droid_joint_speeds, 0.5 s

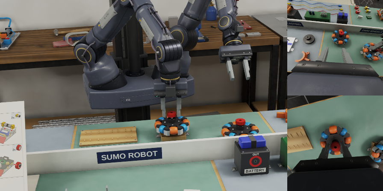R joints -51 62 -46 76 23 63 26, 522 9 86, 0 0 -100, 28 96 0, 39. L joints 43 8 33 125 17 -1 131, 497 273 178, 75 -14 -65, -18 -98 0, 45. Torso joints 523. Base. Camera 1892 -384 717, -91 20 -37, 23 97 -5

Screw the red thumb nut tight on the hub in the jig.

[0.26, -0.17, 0.51, 0.00, -0.51, -0.07, -1.90, 0.65, 0.00, 0.00, 0.00, 0.00, 0.00, 0.00, 0.00, 0.60, 0.000, 0.000, 0.000, 0.000]
